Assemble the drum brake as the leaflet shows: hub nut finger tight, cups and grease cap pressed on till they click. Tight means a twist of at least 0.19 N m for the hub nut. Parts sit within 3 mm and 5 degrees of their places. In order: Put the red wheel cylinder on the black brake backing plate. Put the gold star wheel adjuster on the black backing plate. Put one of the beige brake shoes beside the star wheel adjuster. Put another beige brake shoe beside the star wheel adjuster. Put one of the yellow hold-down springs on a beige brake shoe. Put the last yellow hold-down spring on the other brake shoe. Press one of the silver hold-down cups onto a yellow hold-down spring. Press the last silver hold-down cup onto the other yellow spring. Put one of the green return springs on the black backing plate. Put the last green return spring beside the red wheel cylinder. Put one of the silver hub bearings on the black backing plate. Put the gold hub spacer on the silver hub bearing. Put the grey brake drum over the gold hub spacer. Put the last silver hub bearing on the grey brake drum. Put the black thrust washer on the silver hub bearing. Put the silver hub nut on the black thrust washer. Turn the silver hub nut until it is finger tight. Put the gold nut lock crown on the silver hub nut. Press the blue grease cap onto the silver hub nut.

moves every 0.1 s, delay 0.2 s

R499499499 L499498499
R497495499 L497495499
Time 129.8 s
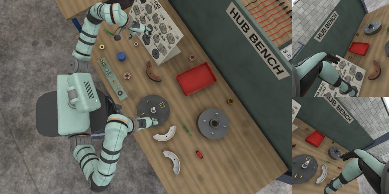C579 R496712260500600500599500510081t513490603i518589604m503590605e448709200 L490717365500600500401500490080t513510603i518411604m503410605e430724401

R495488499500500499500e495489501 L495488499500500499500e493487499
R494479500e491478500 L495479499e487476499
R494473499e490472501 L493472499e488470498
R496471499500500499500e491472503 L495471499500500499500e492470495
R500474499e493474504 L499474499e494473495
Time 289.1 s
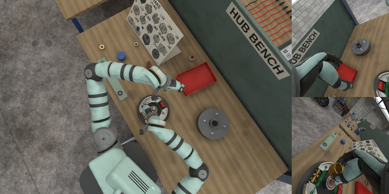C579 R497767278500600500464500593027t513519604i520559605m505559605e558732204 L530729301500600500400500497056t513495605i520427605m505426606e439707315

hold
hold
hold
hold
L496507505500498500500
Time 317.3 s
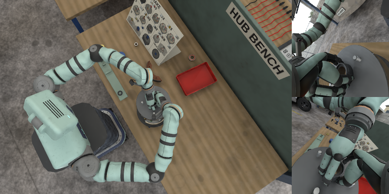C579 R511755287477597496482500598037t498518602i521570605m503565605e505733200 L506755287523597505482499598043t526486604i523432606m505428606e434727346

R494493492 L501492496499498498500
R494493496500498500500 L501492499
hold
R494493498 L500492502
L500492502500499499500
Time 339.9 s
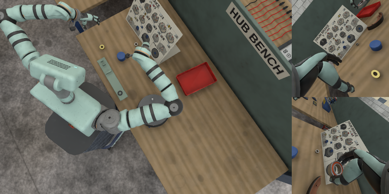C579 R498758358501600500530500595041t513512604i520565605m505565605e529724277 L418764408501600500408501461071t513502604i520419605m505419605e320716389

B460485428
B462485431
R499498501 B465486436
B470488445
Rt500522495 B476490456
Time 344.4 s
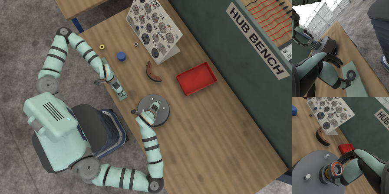C579 R509774284500600500563500577041t512512604i520565605m506565605e505734192 L454798314500600500428500569046t512490604i520432605m505431606e386740380

R499511499t503523495
R499508499
R499503500
hold
hold
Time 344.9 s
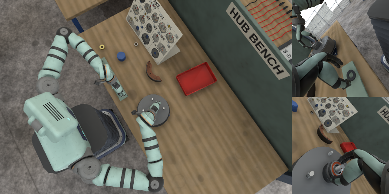C579 R509780284500600500563500577041t513511604i520565605m506565605e505738191 L454798314500600500428500569046t512490604i520432605m505431606e386740380

R498500500t501512499i499494499m500494499
Rt501500500i500499500m500499500
Rt500499500i500501500m500501500
Rt500499500i500502500m500502500
Rt500499500i500502500m500503500
Rt500498500i500503500m501503501
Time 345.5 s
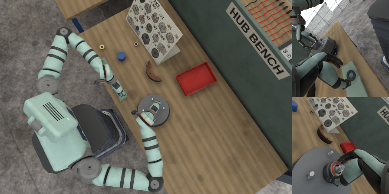C579 R509780284500600500563500577046t512509604i520567605m505567605e505738191 L454798314500600500428500569046t512490604i520432605m505431606e386740380

Rt501494500i500506500m500508501
Rt501496500m500509501
Rm500509501
Rm500502500
Rm500498500
hold
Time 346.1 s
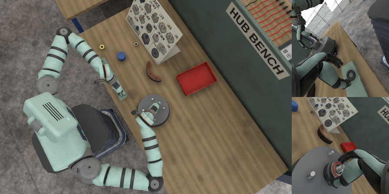C579 R509781284500600500563500577057t513505604i520573605m506576606e505738192 L454798314500600500428500569046t512490604i520432605m505431606e386740380

hold
Li500499500m500501499
Lt500505501i498494501m499509496
Lt500512501i496486501m499525482
Lt500517499i495483499m500529467
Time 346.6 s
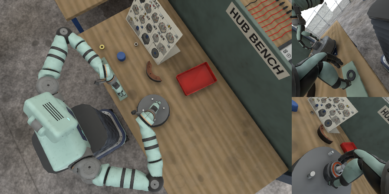C579 R509780284500600500563500577057t513504604i520573605m506574606e505738192 L454798314500600500428500569046t512490604i520431605m505432605e386740380

Lt501515498i495487497m501521464
Lm501508479
hold
Lm500500495
Lt500501500m500500496
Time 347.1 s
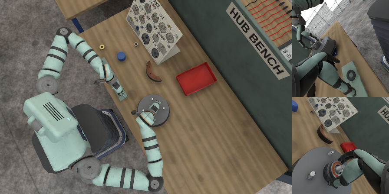C579 R509780284500600500563500577057t513504604i520573605m506574606e505738192 L454798314500600500428500569058t513509603i513414605m505464566e386740380

hold
hold
hold
R499487499 Lt500495501i500505500
R501478497 L499500499t500491500i500511493
R506479484 L499508499t500489496i500510491
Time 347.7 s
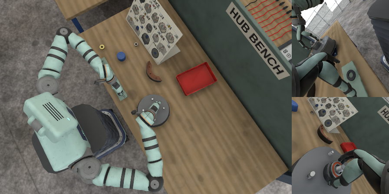C579 R509780284500600500563500577057t513504604i520573605m506574606e505738192 L454798314500600500428500569059t513510603i513414605m505464563e386740380

R512485470 L499517499t500488489i500507487
R517493460 L500521498t500489487i500506490
R519499455 L500520498t500493491i500503494
R520500454 L500516499t500496495i500503497
R520500454 L499512500t500499500
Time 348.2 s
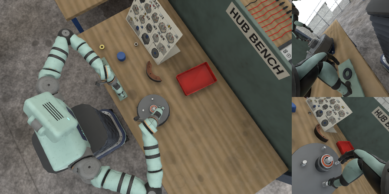C579 R515773270500600501563500577057t513504604i520573605m506574606e500731174 L454806314499600500428500569032t513492593i513431593m505464562e387746380

R519500454 L499506500t500497500i500504499m500500498
R519500455 L499501500500501499500t500497499i500505500m500499500
R519500457 L499500500m500500501
R517500461 L499500500500500500500t500494500i500504501m500500501
R513500470 Li500504501
